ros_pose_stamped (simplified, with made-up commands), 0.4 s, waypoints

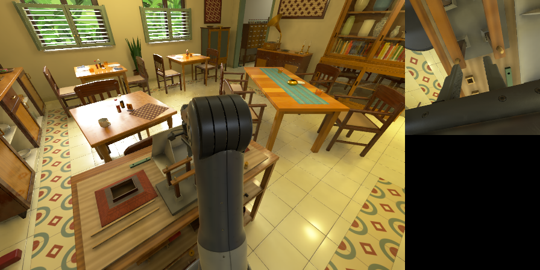R 460 -176 212, 1 0 -100, 100 -1 1, 36. Base. Camera 11 101 719, 65 -48 -59, -59 -80 0
pose: {position: {x: 0.4595, y: -0.1761, z: 0.2119}, orientation: {x: 0.711, y: 0.703, z: 0.003, w: 0.001}}
gripper: {position: 0.0357}
base: {forward: 0.0000, left: 0.0000, turn_left: 0.000}

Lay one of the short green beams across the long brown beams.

pose: {position: {x: 0.5082, y: -0.2706, z: 0.1683}, orientation: {x: 0.714, y: 0.700, z: -0.001, w: -0.001}}
base: {forward: 0.0000, left: -0.0003, turn_left: 0.000}
